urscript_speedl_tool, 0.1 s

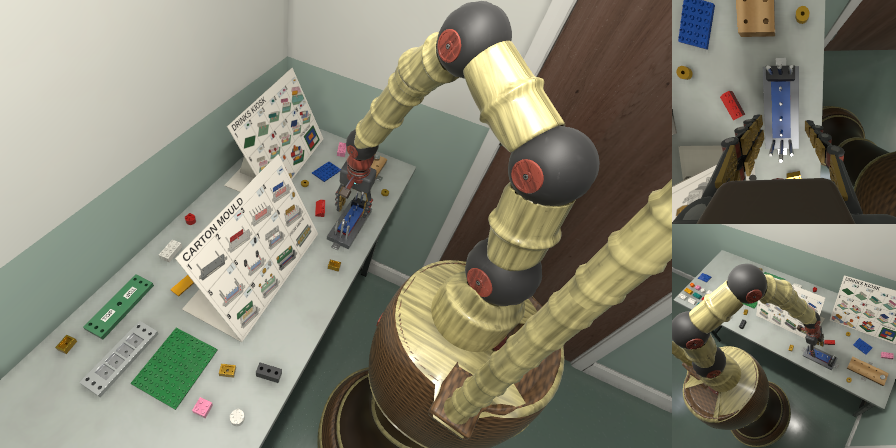R 152 881 840, 6 99 14, 91 0 -41, 68. Base. Camera 993, 8 75 65, 99 -11 0

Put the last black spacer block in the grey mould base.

speedl(in_tool([-0.237, 0.006, -0.052, -0.02, -0.04, -0.05]), a=5)
rq_move(125)
set_base([0.000, 0.000, 0.00])
